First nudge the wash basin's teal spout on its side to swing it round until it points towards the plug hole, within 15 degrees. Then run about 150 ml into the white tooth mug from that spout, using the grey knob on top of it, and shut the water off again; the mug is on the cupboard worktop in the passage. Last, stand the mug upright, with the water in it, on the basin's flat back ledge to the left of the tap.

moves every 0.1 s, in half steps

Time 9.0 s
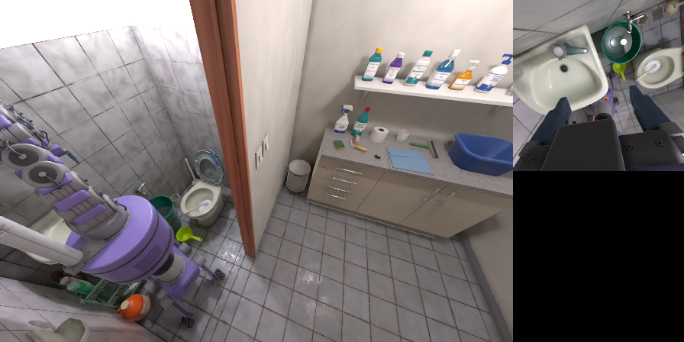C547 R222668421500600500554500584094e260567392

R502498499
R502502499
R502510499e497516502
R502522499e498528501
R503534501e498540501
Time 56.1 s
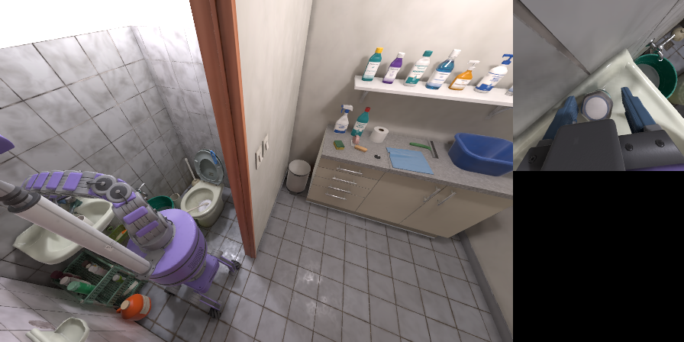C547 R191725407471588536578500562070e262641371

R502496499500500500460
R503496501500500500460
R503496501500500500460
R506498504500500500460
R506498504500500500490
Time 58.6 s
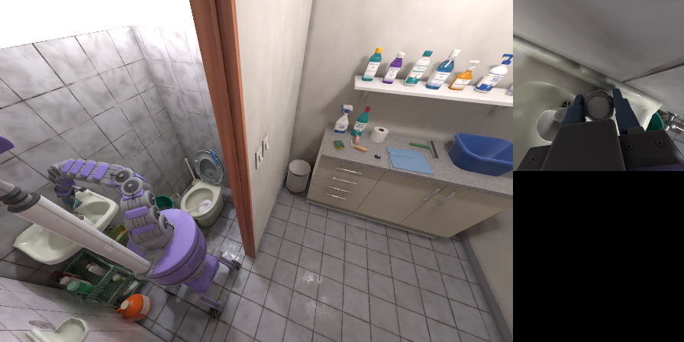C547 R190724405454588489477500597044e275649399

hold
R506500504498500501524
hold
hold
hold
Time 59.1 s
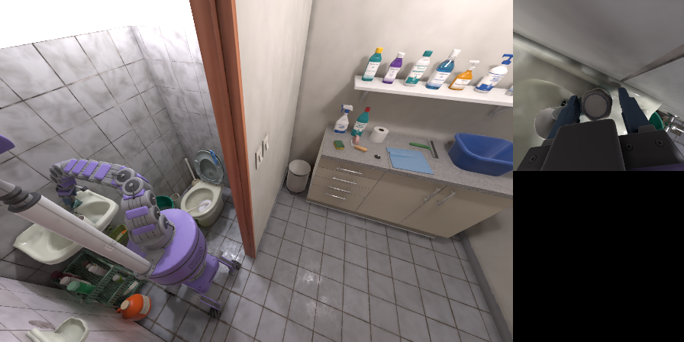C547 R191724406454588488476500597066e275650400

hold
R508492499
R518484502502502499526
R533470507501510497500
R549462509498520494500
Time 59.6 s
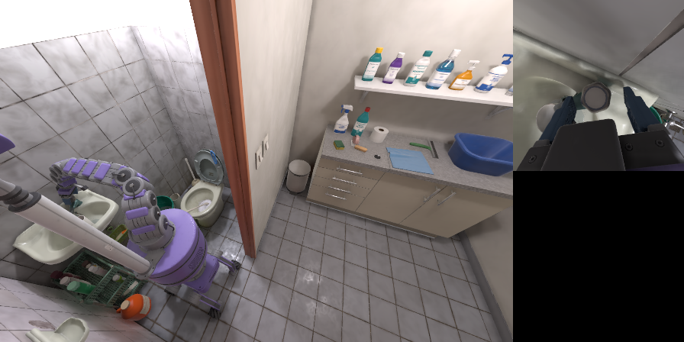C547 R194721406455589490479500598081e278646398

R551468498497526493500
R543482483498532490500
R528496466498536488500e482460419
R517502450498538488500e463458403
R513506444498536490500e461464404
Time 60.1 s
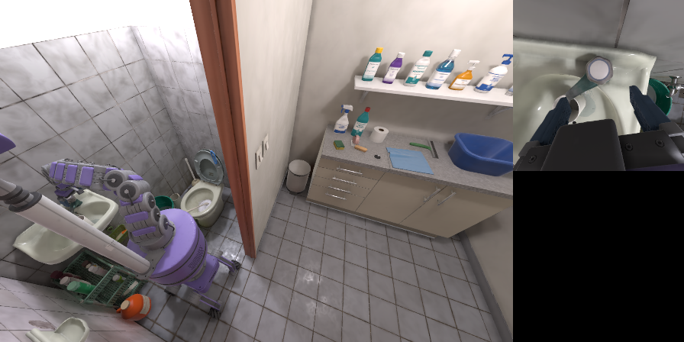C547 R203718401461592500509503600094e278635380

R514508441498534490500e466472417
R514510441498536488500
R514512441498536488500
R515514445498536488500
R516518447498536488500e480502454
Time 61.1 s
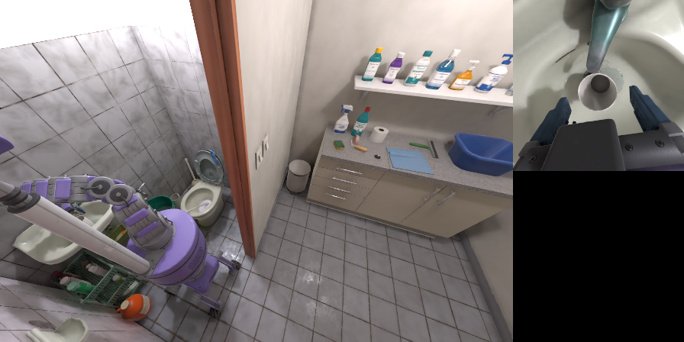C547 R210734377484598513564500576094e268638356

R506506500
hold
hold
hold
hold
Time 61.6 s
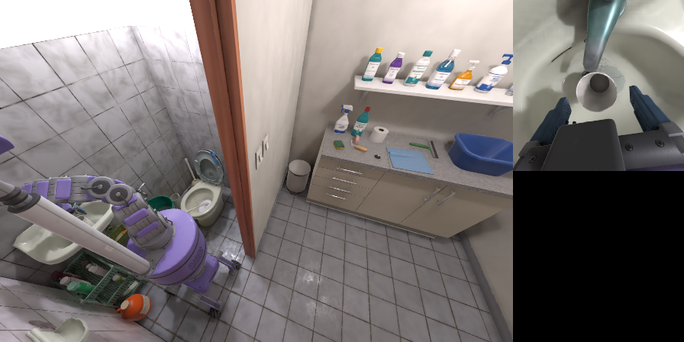C547 R210736377484598514566500575094e267638356

hold
R503496503
hold
R503496501
hold
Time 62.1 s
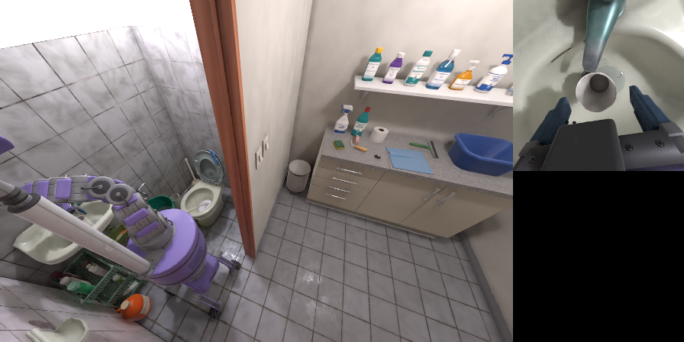C547 R210736377484598514566500575094e267638356

hold
R500508500
R498522501
R493540503
R490552502
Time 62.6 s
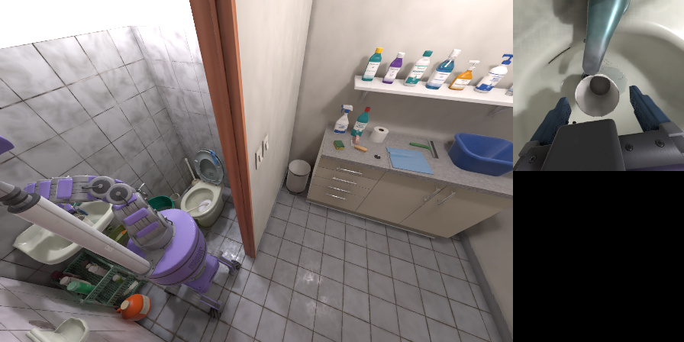C547 R210739377484598514566500575094e266642358

R492552501
R496542501
R501530502
R501518502
R503506501
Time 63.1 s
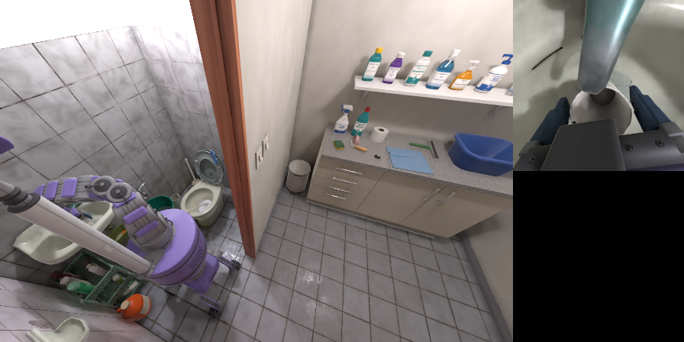C547 R208751378484598514566500575094e263651361

hold
hold
R503496501500500500497
hold
R503496501500500500497
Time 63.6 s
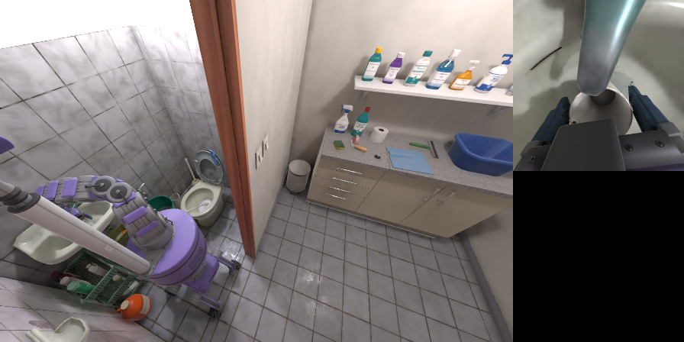C547 R208752378484598514566500575091e263651361

hold
R504496500500500500497
hold
R502498499500500500497
hold
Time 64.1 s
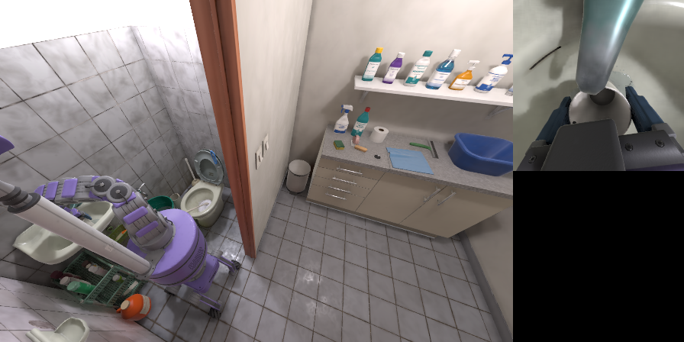C547 R208752377484598514566500575083e263651361

R503496501500500500497
R503496501
R503496501500500500497
hold
R503496501498500501497
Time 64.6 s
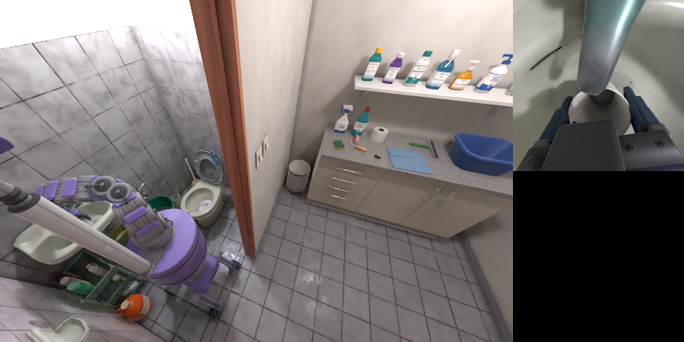C547 R208752378485598514566500575077e263651361

hold
R503498501500500500497
hold
R503498501500500500497
R501494502
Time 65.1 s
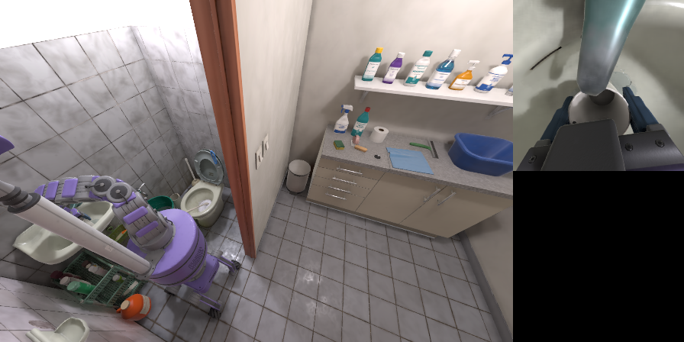C547 R208752378484598513566500575074e263651361

R500486504
R494482511
R488480520
R481484529
R476488533
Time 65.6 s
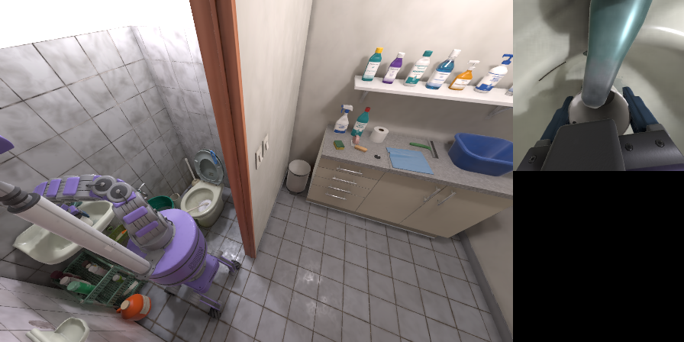C547 R205749382485598514566500575074e262650365

R478492528
R487494522
R494494513
hold
hold
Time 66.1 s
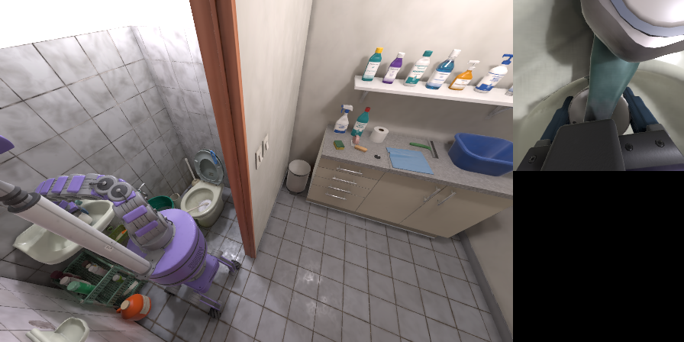C547 R201748386485598513566500575074e260652371

hold
hold
hold
R501496497
hold
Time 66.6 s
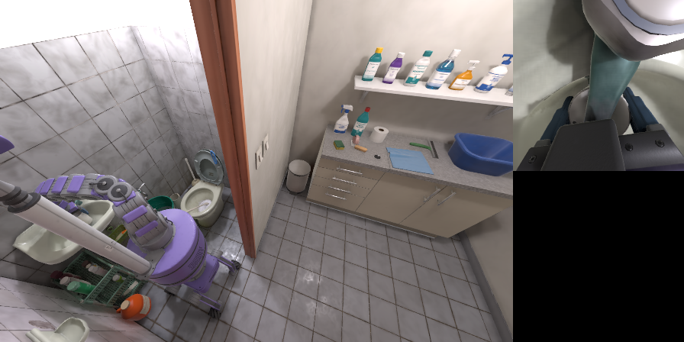C547 R201748386485598513566500575074e260652370

hold
hold
hold
hold
hold
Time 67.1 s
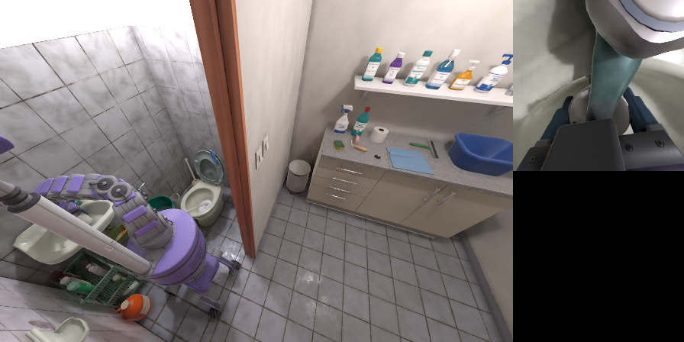C547 R201748386485598513566500575074e260652370

hold
hold
hold
hold
hold
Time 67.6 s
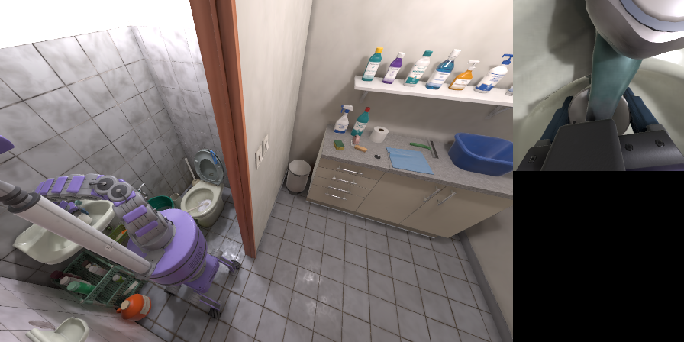C547 R201748386485598513566500575074e260652370

hold
hold
hold
hold
hold
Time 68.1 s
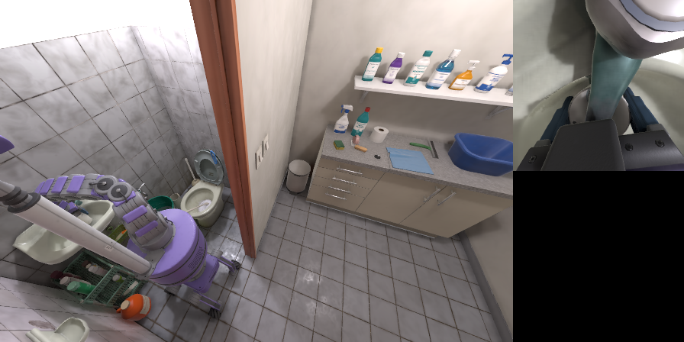C547 R201748386485598513566500575074e260652370

hold
hold
hold
hold
hold
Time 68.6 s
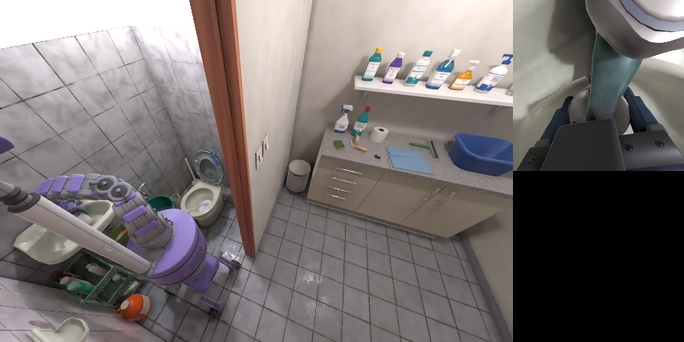C547 R201748386485598513566500575074e260652370

hold
hold
hold
hold
hold
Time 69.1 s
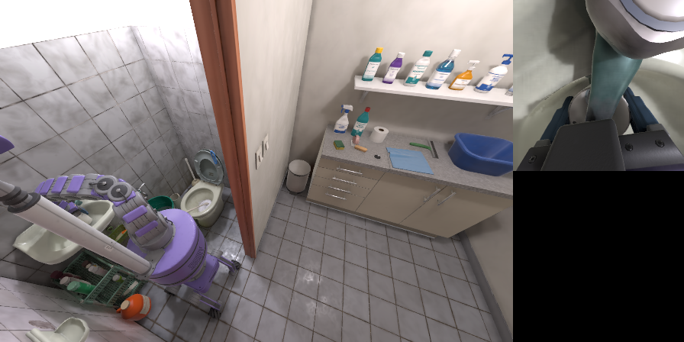C547 R201748386485598513566500575074e260652370

hold
hold
hold
hold
hold
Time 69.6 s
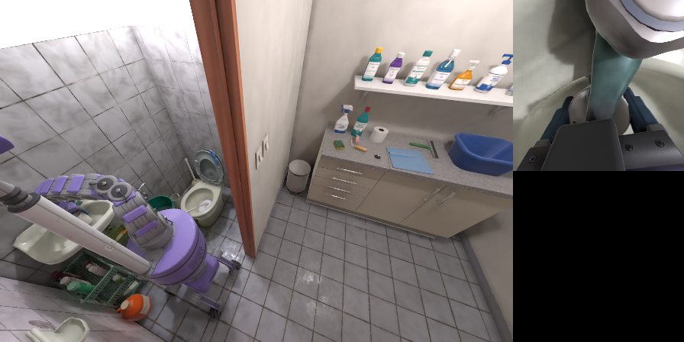C547 R201748386485598513566500575074e260652370

hold
hold
hold
hold
hold
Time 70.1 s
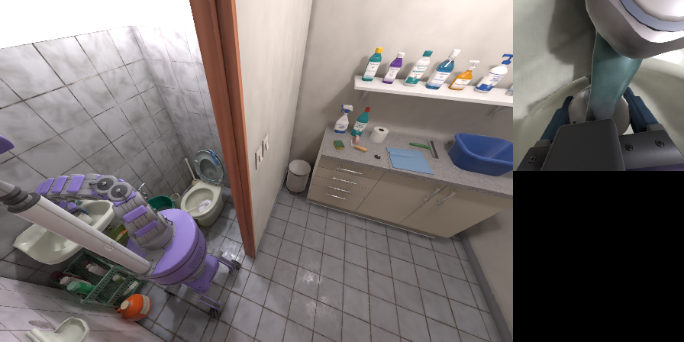C547 R201748386485598513566500575074e260652370

hold
hold
hold
hold
hold
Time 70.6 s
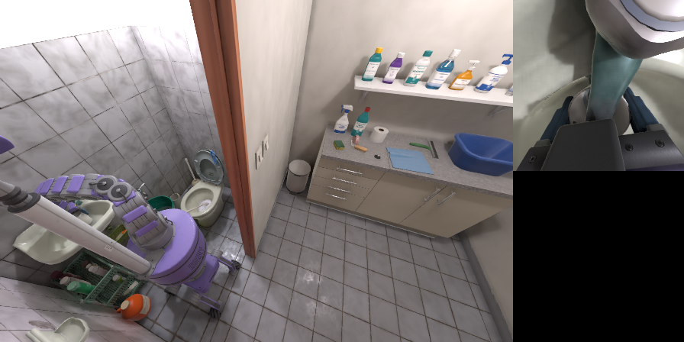C547 R201748386485598513566500575075e260652370

hold
hold
hold
hold
hold
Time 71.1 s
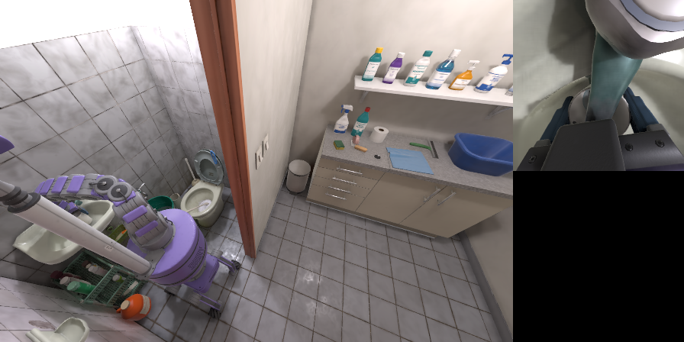C547 R201748386485598513566500575075e260652370

hold
hold
hold
hold
hold
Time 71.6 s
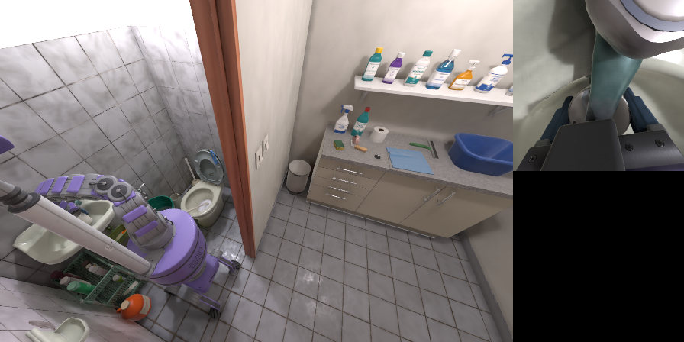C547 R201748386485598513566500575075e260652370

hold
hold
hold
hold
R504496499
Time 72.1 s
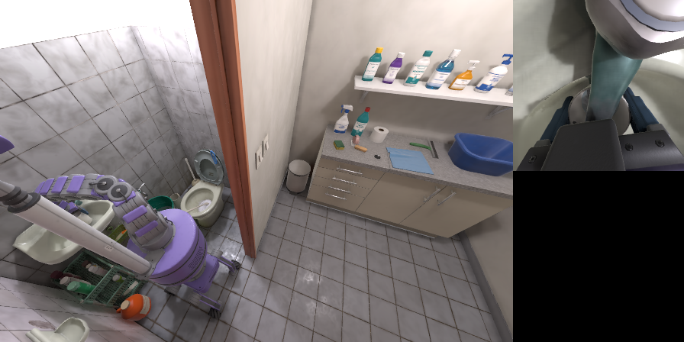C547 R201748386485598513566500575075e260652370

R509498490
R516500481
R525502471
R532504466
R528506472
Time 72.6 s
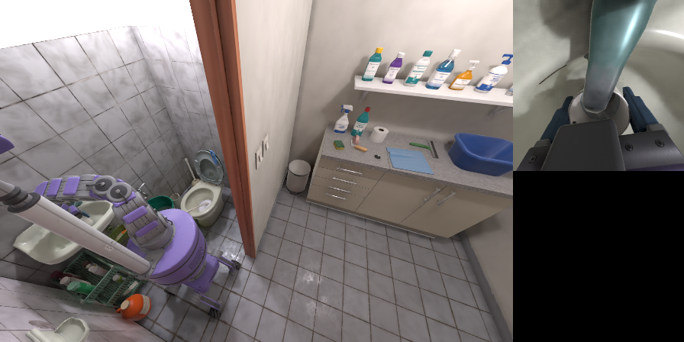C547 R205749380484598514566500575074e262650363

R520510479
R511510489
R505504496
R503500501
hold
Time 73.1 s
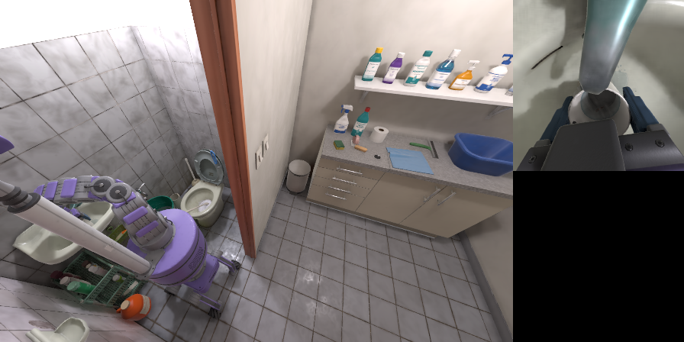C547 R208752377484598513566500575075e262651361

hold
hold
R503498501500500500520
hold
hold
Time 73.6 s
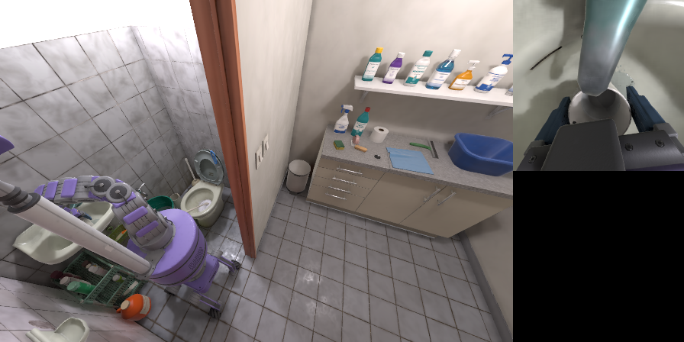C547 R208752377485598513566500575090e262651361

hold
R504494500501498502500
R504482499501496502500e510496498
R502462499501492502500e513480495
R503438501501486504500e509454484
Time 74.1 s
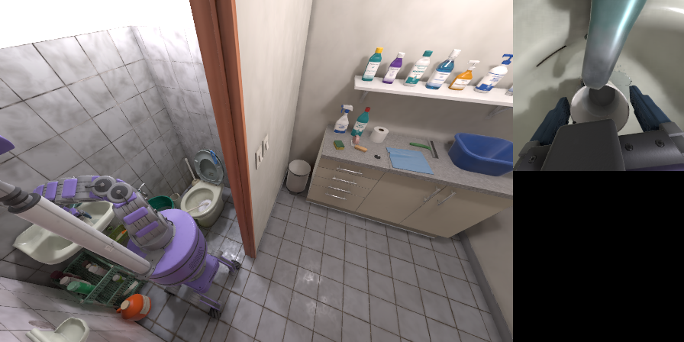C547 R208749377483598513563500577094e264648360

R504422505500480506500e514436482
R502424512501474508500
R498438529501472508500
R492452540502468510500
R492462550504466509500
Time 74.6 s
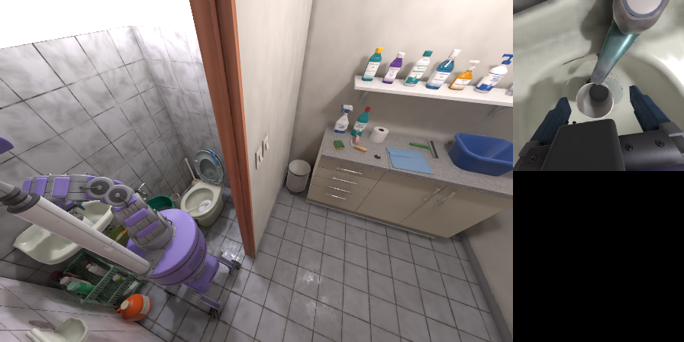C547 R207732383473596509543503590094e269634360

R495466553504466509500
R492466552502466510500
R493464554502464510500
R493464554502464512500
R492466552502464512500
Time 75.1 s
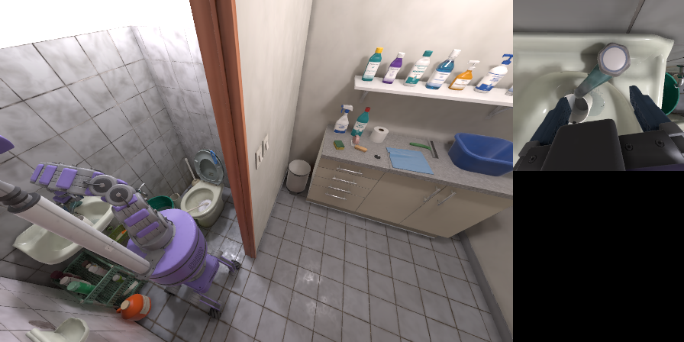C547 R204723397462592501511503599094e272629375

R492468550502466510497
R487474544502468510500
R481482533504472509500
R473500514503480507497
R468520501501486504500e487544528
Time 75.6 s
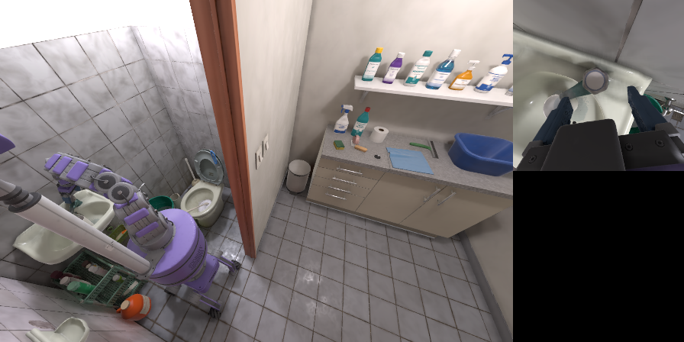C547 R199718407456589492484501599088e273631389

R463528493500488504497e485554527
R464522490500490504500
R476518492501494504497
R485508495
R494502496501500502497
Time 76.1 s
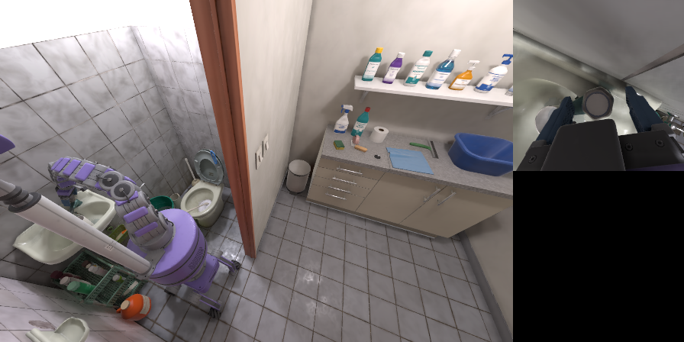C547 R191724405455588489476500597082e270640393

hold
R502498499500500500497
hold
R502498499500500500497
R502498499500500500460
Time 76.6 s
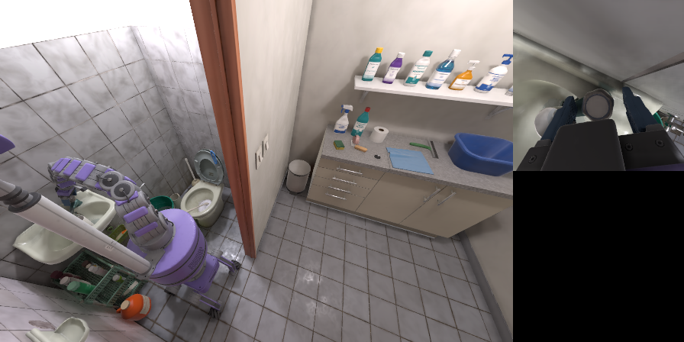C547 R191725405455588489476500597073e270641394

R502496499500500500460
R502496499500500500460
R504496499500500500460
R502498499501500502460
R503498501501500502490
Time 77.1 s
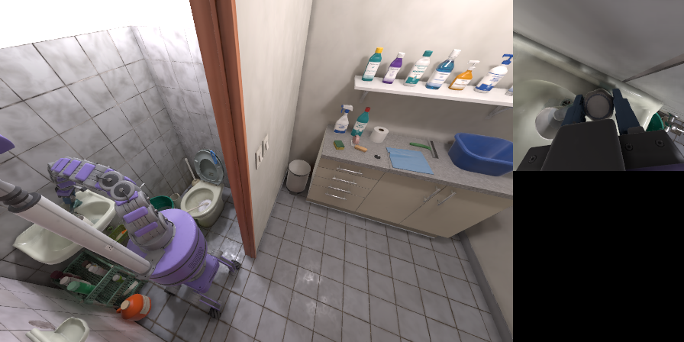C547 R191725405455588489476500597044e270641394

R503498501500500500490
R503498501500508500490
R503498501500518500500
R503498501500526500500
R501496502500532500500
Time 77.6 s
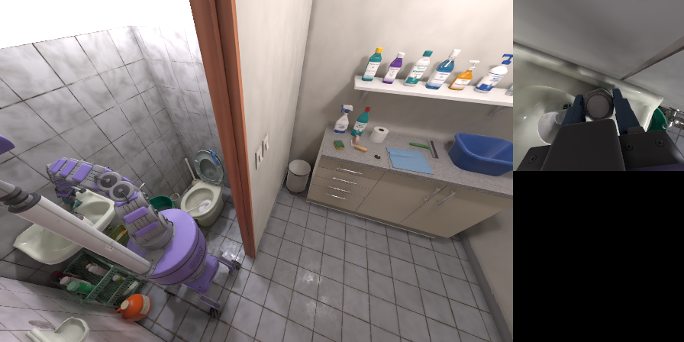C547 R191725405453588494488500599044e269639390

R501496502500534500500
R501496504500536500500
R503496503500536500500
R503496503500536500500
R503496503502534499500
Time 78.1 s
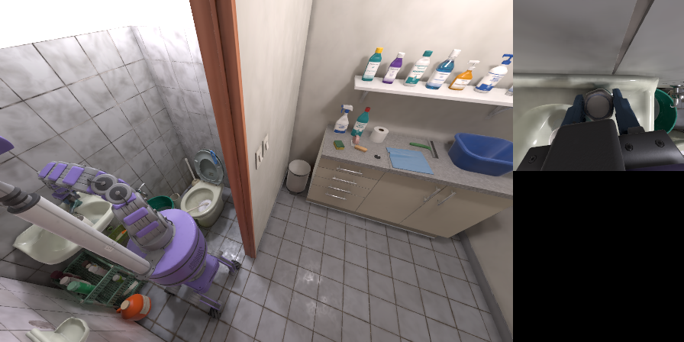C547 R191725406454588509521500598044e267636381

R504496505502534499500
R504496505502534499500
R504496505502536499500
R504496505503536501500
R504498505503536501500
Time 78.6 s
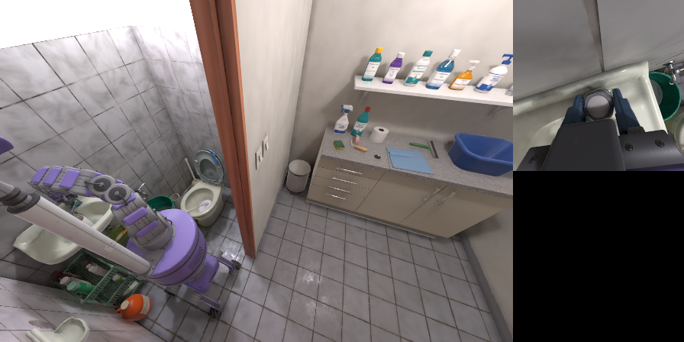C547 R191725406460588523551501586044e265637374

R504498505502534499500
R504498505502534499500
R504496505503536501500
R504496505503536501500
R504496505503530501500
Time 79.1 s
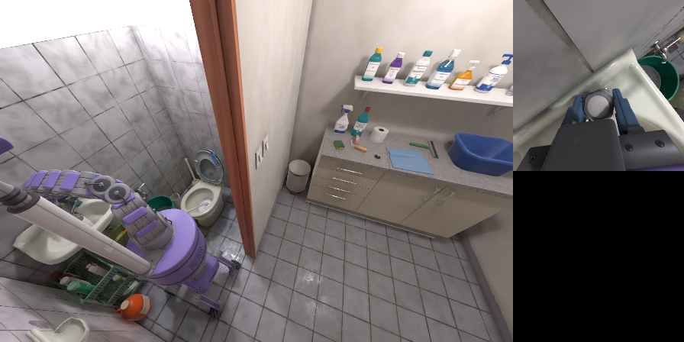C547 R191725406470589535576501565044e262640371

R504496505503524501500
R504496505503514501500
hold
hold
R503496503502502499524
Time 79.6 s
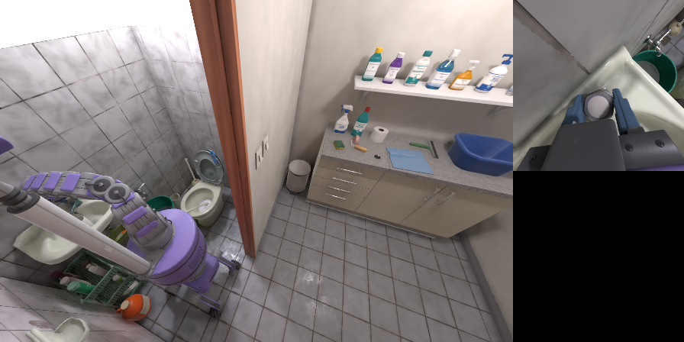C547 R191725407473588538582501557044e261641370

hold
hold
hold
hold
R505494496
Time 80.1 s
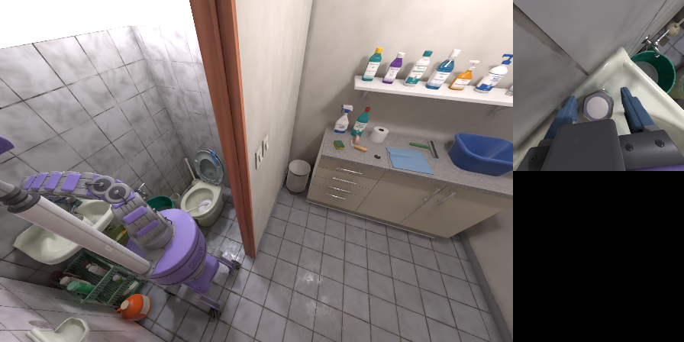C547 R191725407474588539583500556068e261641370

R511486489500500500526
R519476476497496499500
R527466460496492495500
R537468445493488492500
R538482436490482491500
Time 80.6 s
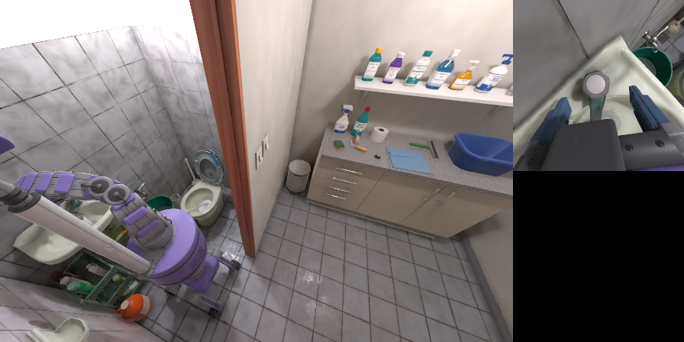C547 R197719399474590535580499560094e264633362

R539498434487476488500
R536514433486472486500
R536526437485474484500
R533532440486474486500
R531544452487478488500
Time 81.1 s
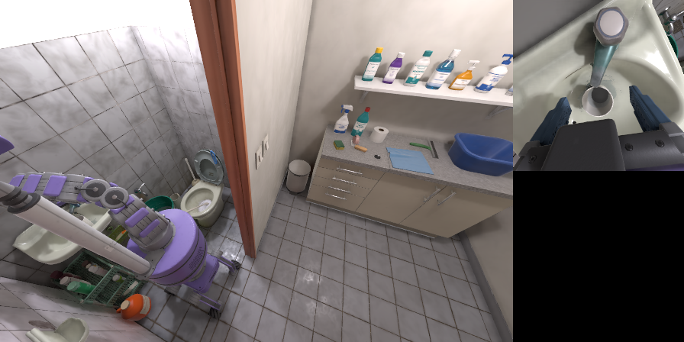C547 R206724382478596519563499578094e266628355

R525556465490482491500
R515550477493488494500
R508536488497492497500
R507520495
hold
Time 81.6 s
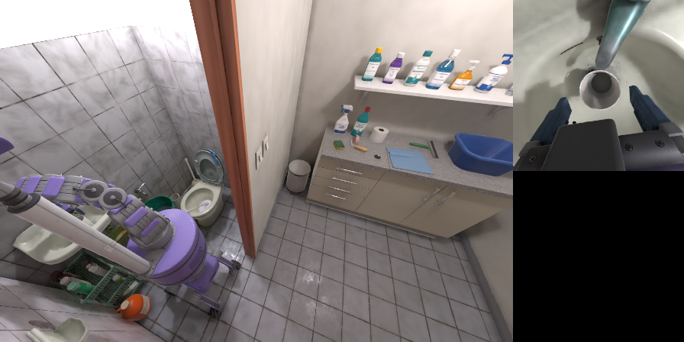C547 R209736376482598512554500584094e264633355

R504500500
hold
R503498501499500498500
hold
hold
